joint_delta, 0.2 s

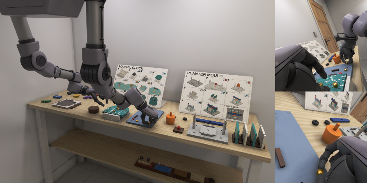R joints -8 -1 63 -48 -36 92, 385 -312 14, 12 9 -99, 59 -81 0, 3, tips 15 33 108, 22 57 109, 5 45 65, -12 43 57, -28 39 52. L joints 3 -6 66 76 -68 -90, 380 -18 95, 1 -65 -76, -43 68 -59, 6, tips 15 -32 124, 22 -61 125, 5 -44 74, -11 -40 66, -27 -38 59. Torso joints 790. Base. Camera -583 -649 511, 88 38 -28, 40 -92 2

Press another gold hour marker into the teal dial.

R500500502501499498497t501504498i500496498m500500500r500500500l500499501 L500500500500500500499t500500500i500500500m500500500r500500500l500500499 B500500500
